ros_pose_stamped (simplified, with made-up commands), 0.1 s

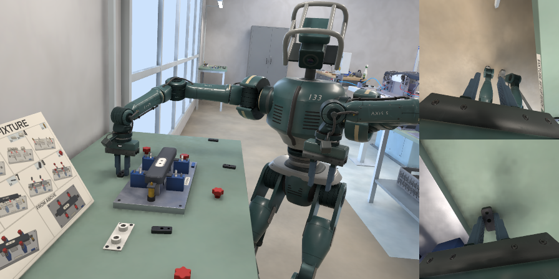R 517 -471 12, 0 0 -100, 42 -91 0, 21. L 369 189 123, 0 0 -100, 1 -100 0, 38. Base. Camera 1275 420 482, -79 -54 -28, -58 81 7
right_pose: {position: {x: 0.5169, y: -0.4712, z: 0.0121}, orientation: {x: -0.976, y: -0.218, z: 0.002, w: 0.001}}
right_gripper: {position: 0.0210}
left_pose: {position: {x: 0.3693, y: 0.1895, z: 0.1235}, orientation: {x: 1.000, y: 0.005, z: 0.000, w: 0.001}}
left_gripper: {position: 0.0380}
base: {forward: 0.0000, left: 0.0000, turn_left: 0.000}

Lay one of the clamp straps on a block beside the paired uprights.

right_pose: {position: {x: 0.5169, y: -0.4712, z: 0.0156}, orientation: {x: -0.976, y: -0.218, z: 0.002, w: 0.001}}
right_gripper: {position: 0.0003}
base: {forward: 0.0001, left: 0.0000, turn_left: 0.000}
